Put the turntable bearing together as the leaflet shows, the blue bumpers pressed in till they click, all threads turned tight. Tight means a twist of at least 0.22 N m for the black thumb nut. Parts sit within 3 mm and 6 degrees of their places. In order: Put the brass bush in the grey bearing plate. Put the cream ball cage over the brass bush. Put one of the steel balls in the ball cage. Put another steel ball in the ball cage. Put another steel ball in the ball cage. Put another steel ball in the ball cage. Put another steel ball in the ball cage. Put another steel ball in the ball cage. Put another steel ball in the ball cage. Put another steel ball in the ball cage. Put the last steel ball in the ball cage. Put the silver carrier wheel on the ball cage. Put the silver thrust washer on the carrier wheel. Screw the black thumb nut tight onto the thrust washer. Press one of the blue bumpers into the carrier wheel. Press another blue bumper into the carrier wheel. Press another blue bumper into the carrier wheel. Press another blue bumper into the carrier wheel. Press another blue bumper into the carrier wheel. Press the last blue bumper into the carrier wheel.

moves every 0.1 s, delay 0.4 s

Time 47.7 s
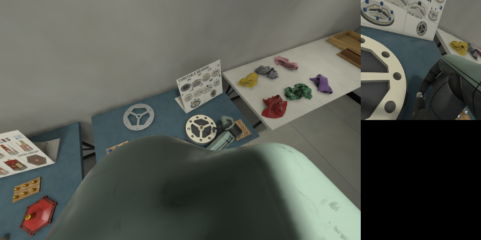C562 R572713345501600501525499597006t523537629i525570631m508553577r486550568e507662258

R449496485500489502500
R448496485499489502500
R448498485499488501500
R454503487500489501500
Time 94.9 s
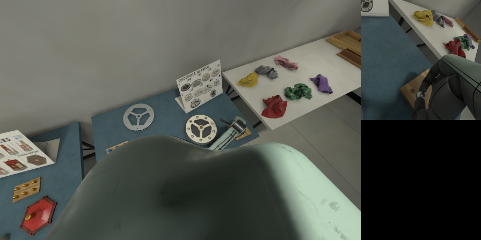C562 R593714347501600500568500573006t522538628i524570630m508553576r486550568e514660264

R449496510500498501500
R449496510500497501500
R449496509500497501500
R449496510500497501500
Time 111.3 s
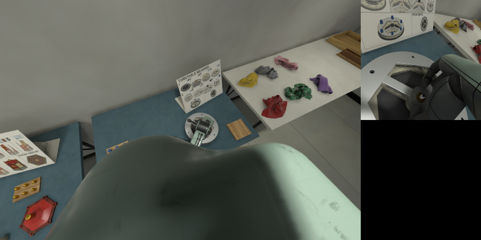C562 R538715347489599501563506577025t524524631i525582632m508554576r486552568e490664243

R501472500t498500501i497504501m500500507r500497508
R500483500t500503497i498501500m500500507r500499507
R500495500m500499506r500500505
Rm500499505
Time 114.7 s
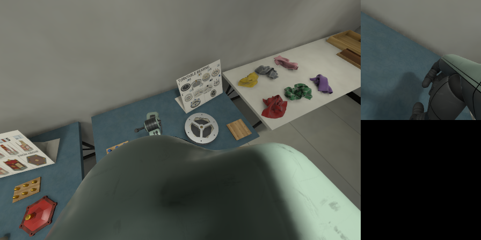C562 R443704344496600498476501597022t522528629i522585630m508552590r487548580e493664241

R465506461500486500500
R465506461500486501500
R465506460500485501500
R465506460500485500500
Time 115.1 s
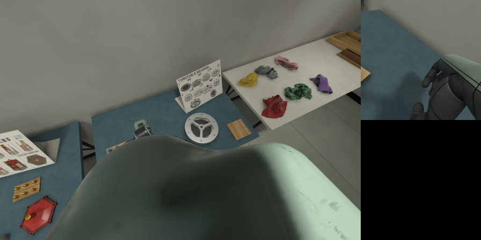C562 R426706328497600499454500589022t522528629i522585630m508552590r487548580e496664237

R465506460500485500500
R465505461499485500500
R465505460499485500500
R465505461500486500500
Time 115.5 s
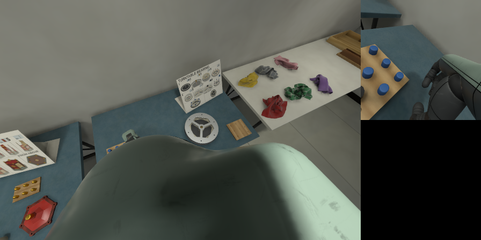C562 R411708311498600500436499577022t522528629i522585630m508552590r487548580e501663237

R466506463500486500500
R469505466499487501500
R476503473499490501500
R483502481499493500500
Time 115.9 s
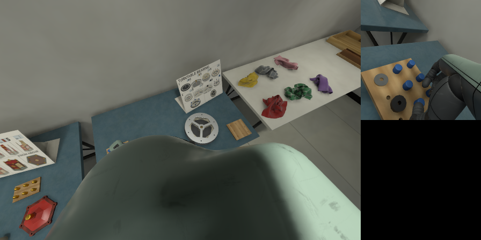C562 R396711293500600500420500560022t522528629i522585630m508552590r487548580e500664240

R491501490499496500500
R497500497
hold
hold
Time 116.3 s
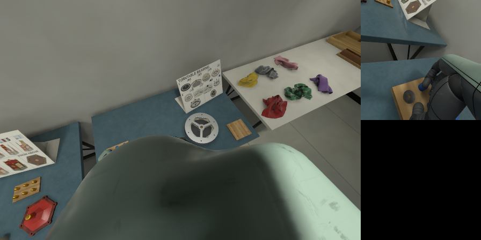C562 R384713279500600501411500546022t522528629i522585630m508552590r487548580e495664244

R500511501
R499522502
R499523502500500501500
R500518501
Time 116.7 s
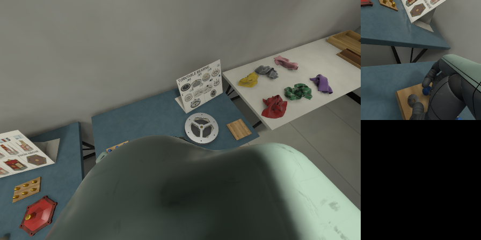C562 R382713278500600500410500544022t522528629i522585630m508552590r487548580e493664244

R501510500
hold
hold
Rt500504500i500497500
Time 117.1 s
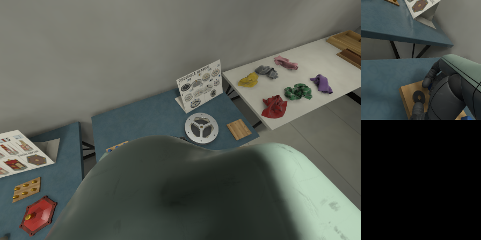C562 R382721278500600500410500544022t522528629i522585630m508552589r487548580e493664244

Rt500505500i500495500
hold
Ri500495500
Rt500501500i500495500
Rt500501499i500495500
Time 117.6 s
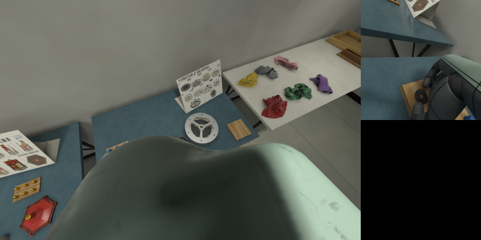C562 R382722278499600501410499544022t522528629i522585630m508552589r487548580e494664244

Rt500501500i500499500
Rt500501499i500499499r500500499
Rt501503499i501497499m500500496r500500496
hold
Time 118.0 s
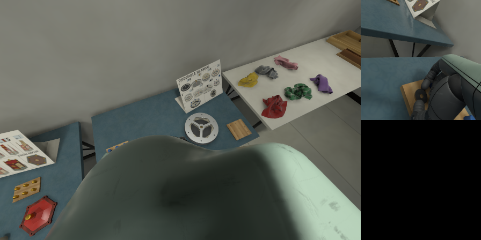C562 R382722278499600501410499544014t522533629i523578630m508552589r487548580e494664244

R500497500t501504499i501495499r500500496
R500490500t500505498m500500496r500500497
R504482504499501500500t500504498m500500496r500500497
R512477512499503500500t500503499i500497499m500500496r500500497
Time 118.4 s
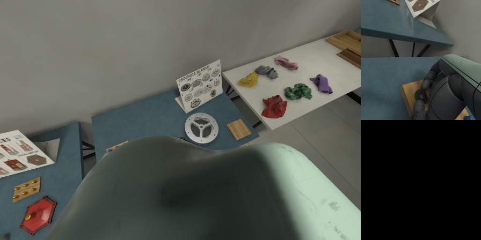C562 R382722278499600501410499544014t522533629i523578630m508553589r487548579e494664244

R521480523500506500500t500502499m500500497r500501497
R529489533500508499500i500496498
R533495538500509499500t500503498r500501499
R534498539500510500500i501495498r500501499
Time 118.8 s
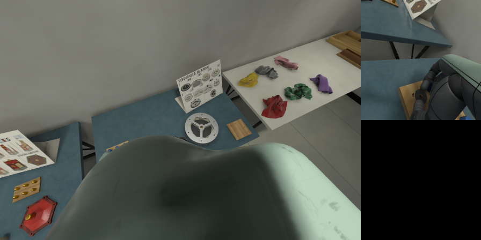C562 R383718279499600500410499544013t522533629i524578631m508553583r487549574e494664244

R535498540501510499500t500504498m500501498
R536497540501510499500i501494498m500501497r500501498
R535497539501510499500r500501498
R535498539501510499500m500500498r500501498
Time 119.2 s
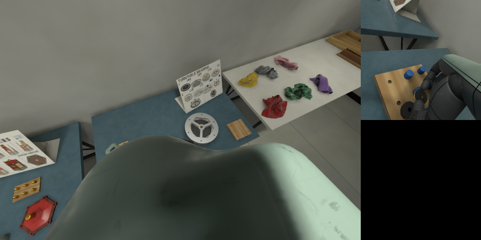C562 R394712292499600499416500554013t522533629i523577631m508553580r487550571e498664241

R535498540501511499500
R535498540501511499500
R535497541501510499500
R534497540501510499500
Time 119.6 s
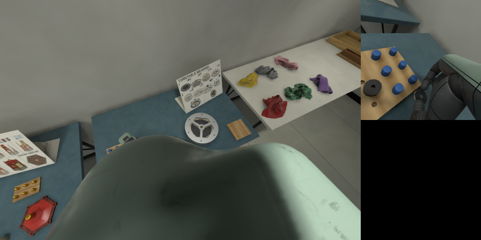C562 R410711310499600499425500566014t522533629i523577631m508554578r487551569e500663237

R535498539501510499500
R536497539501510499500
R540497534500510499500
R545498526500511499500
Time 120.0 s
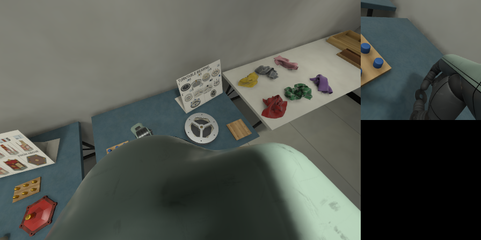C562 R426710328499600499436500577014t522533629i523577631m508554577r487551568e496664237

R549499516501511499500
R551500506501511499500
R553501500500510499500
R553500498500510499500
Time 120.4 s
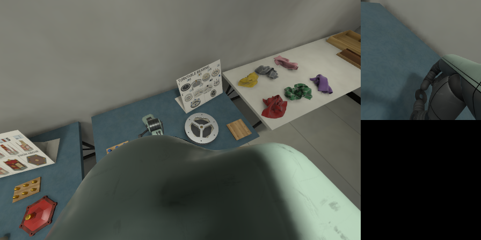C562 R442708344499600499449500586014t522533629i523577631m508554577r487551568e492664242

R553501498500510498500
R553501499500510498500
R553500499500510499500
R553500498500510499500
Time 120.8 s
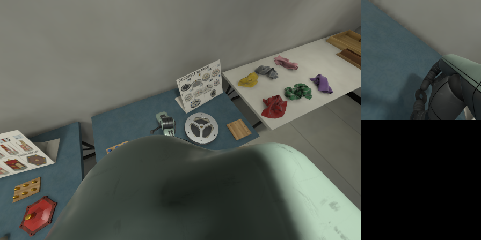C562 R465708348498600499463500593014t522533629i523577631m508554577r487551568e492664238

R553500498500510498500
R553501499500510498500
R553501499500510499500
R553500499499511499500
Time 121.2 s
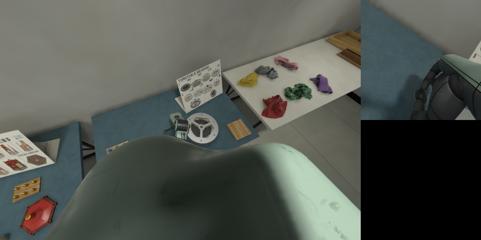C562 R488708348498600500478500598014t522533629i523577631m508554577r487551568e490664235

R551500499499510498500
R549500499500509498500
R542500499500508499500
R531500499500506499500
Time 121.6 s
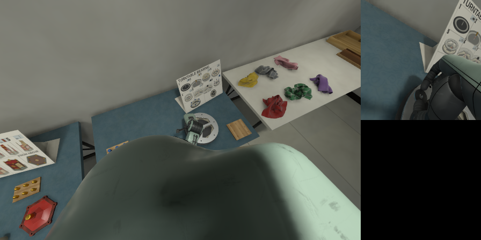C562 R512708347498600500493499600014t522533629i523577631m508554577r487551568e488664238

R519500500500504499500
R508500500
Ri501495497r500500499
R500500500499500499500t500502499i501496498m500500501r500500501
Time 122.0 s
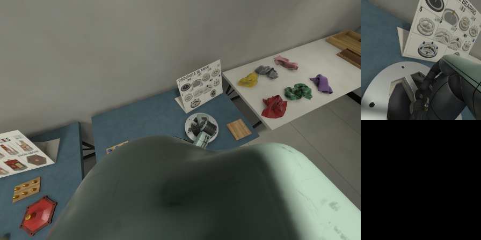C562 R533708346499600500507500600014t522533629i523577631m508554577r487551568e491664244

Rm500500503r500499502
Rm500499504r500499504
R499501500501500499500r500499503
R499503500502500498500
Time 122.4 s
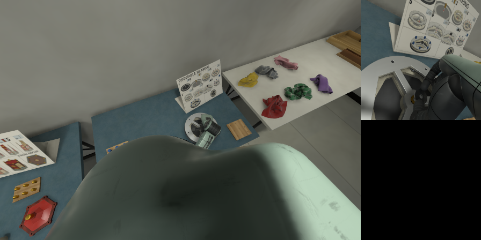C562 R538708346499600500511500599014t522533629i523577631m508554577r487551568e492664246

R499505499503500497500
R499506499503500497500m500500501r500499501
R499505499
R500504500
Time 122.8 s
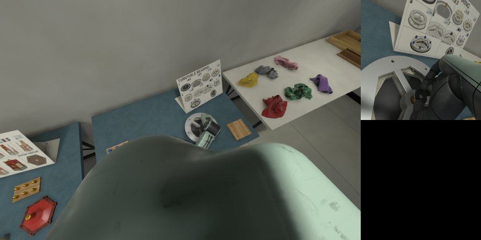C562 R538709346500600500511500599013t522533629i524577631m508553580r487550571e492664245

R500505500
R500505500
R500505500
R500504500
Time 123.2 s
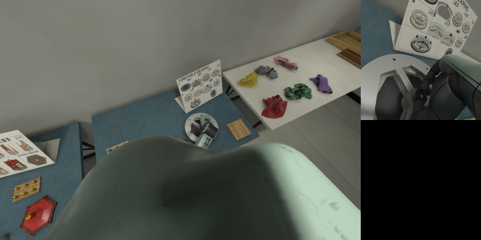C562 R538711346504600504510496599013t522533629i524577631m508553581r487549573e490664243

R500504500
R500504500
R500500500
hold
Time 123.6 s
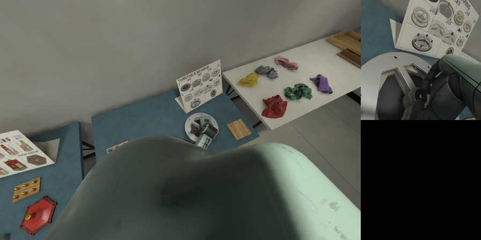C562 R538713346504600504510496599013t522533629i524577631m508553581r487549573e490664243

Rr500501499
Rm500500499
hold
hold
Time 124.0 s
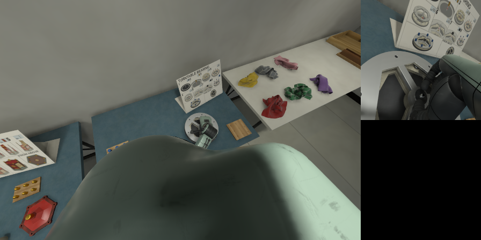C562 R538714346504600504510496599013t522533629i524577631m508553581r487549573e490664243

hold
Rt500501499i500498499
R499501500t500499500i500501500
hold
R500500500i500501500
R500499500t500498500i500501500
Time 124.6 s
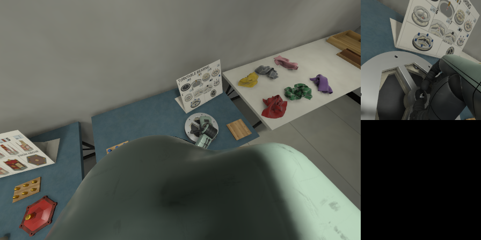C562 R538714346504600504510496599013t522533629i524577631m508553581r487550572e490664243

R500496500t500498500i500502500
R500490500t500495500i499506500m500500503r500499503
R498484500t500495500i499507500m500500506r500499505
R486483501500499500500m500500507r500499506
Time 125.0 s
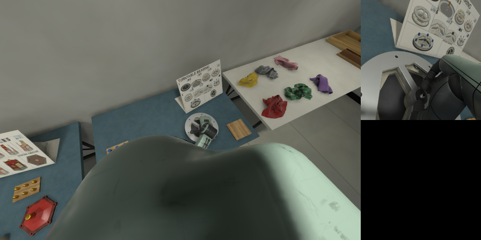C562 R538714346504600504510496599014t522532629i524578631m508553581r487550572e490664243

R471486502500498501500t500499500m500500505
R459492503500497501500m500500503r500499503
R452498504499496500500
R450500505499496500500
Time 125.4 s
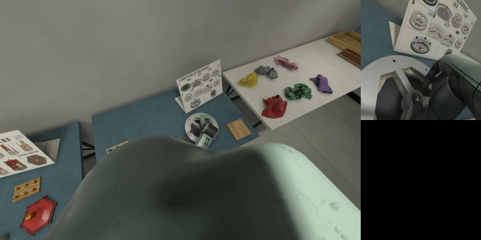C562 R537709346504600504510496599023t522527629i523585631m508552585r487549576e490664243

R450500505500496501500
R450500505500496501500
R449500504500496501500
R449500504500496502500
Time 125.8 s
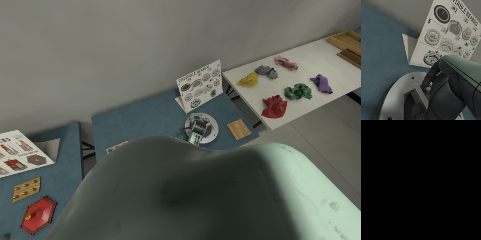C562 R518706348504600503506497600024t522526629i523586631m508552589r487548579e488664238

R449500504500496502500
R450500505500496501500m500500501
R450500505500496501500
R449500505500496501500
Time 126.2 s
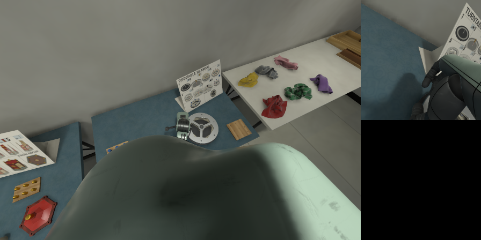C562 R495706350503600503500497600024t522526629i523586631m508552589r487548579e490664234

R449500503499496501500
R450500498499496502500
R452501491500496502500
R457502479500496501500
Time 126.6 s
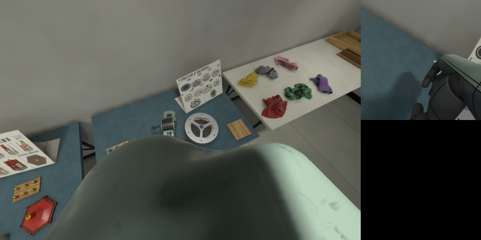C562 R472706352503600503494497600024t522526629i523586631m508552590r487548579e492664236

R462503469499495501500
R466503463499496501500
R468504461499496501500
R468504461499496502500
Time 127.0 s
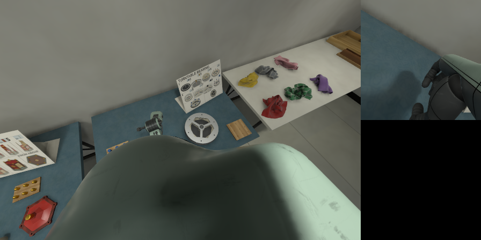C562 R450706349502600502488498599024t522526629i523586631m508552590r487548579e493664241

R468504461499496502500
R468504461499496501500
R468504461499496501500
R468504461498496501500
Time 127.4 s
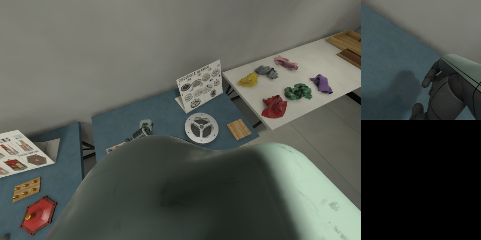C562 R435708333502600502482498598024t522526629i523586631m508552590r487548579e497664237

R468504461498496500500
R468504461498496500500
R468505462498496501500
R469504464498496501500
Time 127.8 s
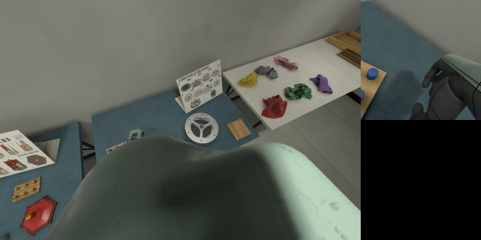C562 R420709315501600502477498597024t522526629i523586631m508552590r487548579e502663237

R473503467498496501500
R478502473
R484502481499498500500
R492501491
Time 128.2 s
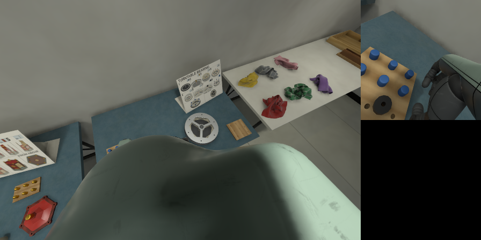C562 R406711298500600501471499596024t522526629i523586631m508552590r487548579e501664241

hold
hold
R501511500
R501522500499500500500
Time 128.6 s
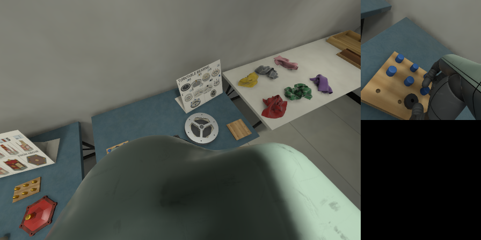C562 R398712287500600501468499595024t522526629i523586631m508552590r487548579e496664244

R500523500
R500518501
R500510500
R501503500
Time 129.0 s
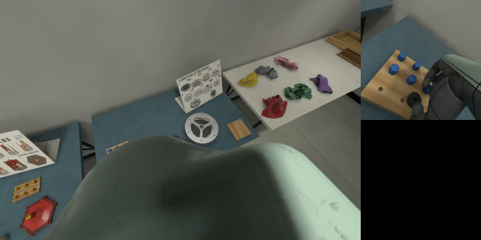C562 R398715287500600500468500595024t522526629i523586631m508552590r487548579e496664244

hold
R500500500
Rt500502500i500498500
Rt500506500i500495500
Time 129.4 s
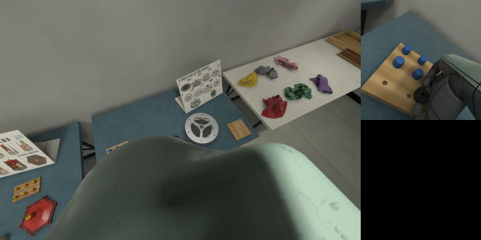C562 R398722287500600500468500595024t522526629i523586631m508552590r487548579e496664244

Ri500495500
Ri500495500
Ri501495500
Rt500497499i500499499
Rt501500498i501497498m500500498r500501499
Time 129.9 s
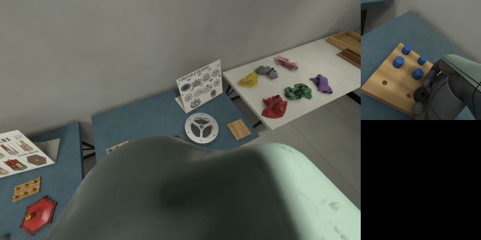C562 R398722287500600500468500595019t522530629i523583631m508552590r487548579e496664244

Rt501504497i501495497m500499496r500500496
R500499500t501506498
R500493500t500507499i501494499m500500496r500500496
R501485501i501493498m500500496r500500497
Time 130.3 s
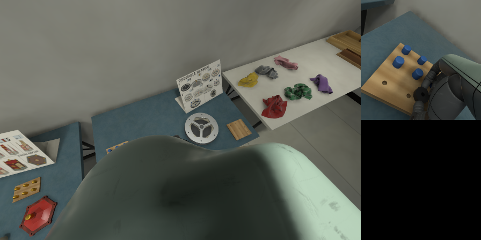C562 R398722287500600500468500595017t522530629i523579630m508552590r487548579e496664244

R507479508500501500500m500500496r500500497
R514477518t500507498i501492498m500500496r500501497
R523485528500502500500m500500496r500501497
R530494536500504500500
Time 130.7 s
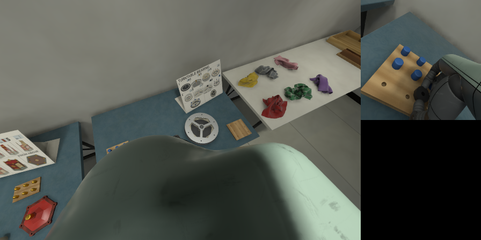C562 R398720287500600500468500595014t523532628i524578630m508552585r487548575e496664244

R533497540500504500500i501492497m500500497r500501497
R533497539501504500500
R533498539501504499500m500501498
R533498540501504499500r500502499
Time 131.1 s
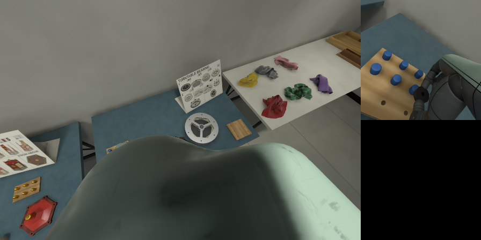C562 R406712297499600499470501595014t523533629i523578631m508552580r487549571e499664242

R533498540501504500500
R533498539501504500500m500501499
R533497540501504499500
R533498540501504499500
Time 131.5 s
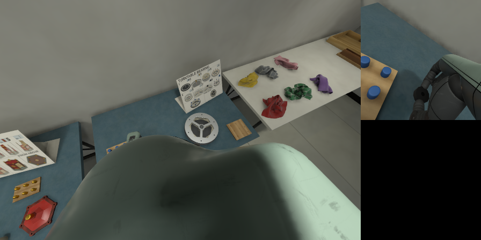C562 R420711314500600499476501597014t523533629i523578631m508553577r487550568e502663238

R533498540502504499500
R534497539501504499500
R536497536501505499500
R540498531501505499500
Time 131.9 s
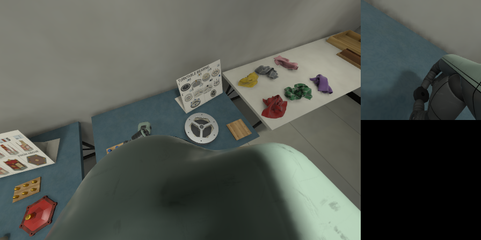C562 R435709332499600498481501598014t523533629i523578631m508554576r487552568e498664236

R545499520501504499500
R549500508501504499500
R551500500501504500500
R551500496500504500500
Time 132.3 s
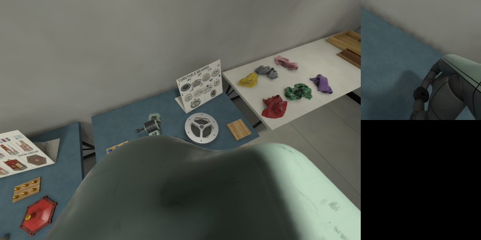C562 R451708348499600499488501599014t523533629i523578631m508554576r487552568e493664241

R551500496500504499500
R551501496500504498500
R551500496500504499500
R551500495500504499500
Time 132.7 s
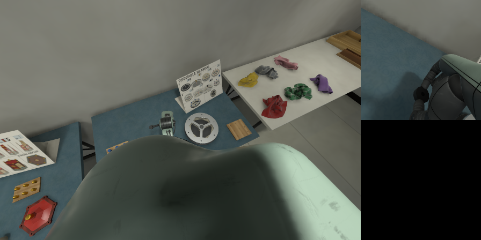C562 R473708352498600499493501600014t523533629i523578631m508554576r487552568e492664239

R551500495500504499500
R551501496500504499500
R551501496500504499500
R550500496500504499500
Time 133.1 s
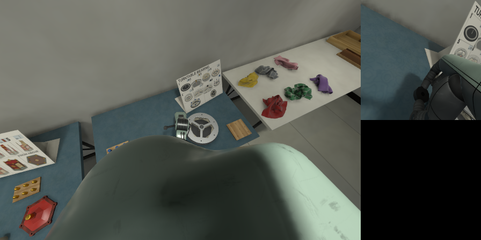C562 R496708350499600499499501600014t523533629i523578631m508554576r487552568e490664236

R548500496499504499500
R544500497499504499500
R534500497
R525500498500502499500
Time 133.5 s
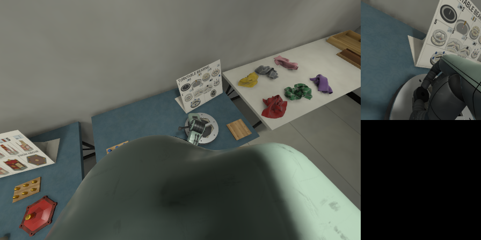C562 R519708348498600500505500600014t523533629i523578631m508554576r487552568e489664239

R513500499
hold
R499500500
hold
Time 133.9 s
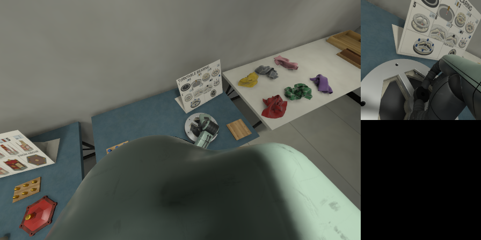C562 R536708347499600500510500600014t523533629i523578631m508554576r487552568e491664245

hold
R500502500
R500504500500500501500
R500505499500500502500
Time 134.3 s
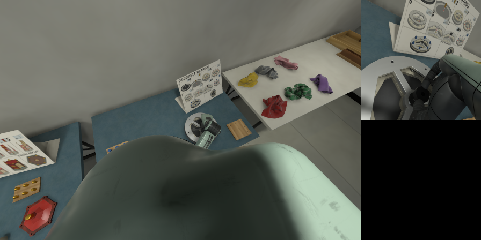C562 R539708346499600500510500599014t523533629i523578631m508554576r487552568e492664246

R501505499
R501505500
R500505500t500506498i502491496
R500505500
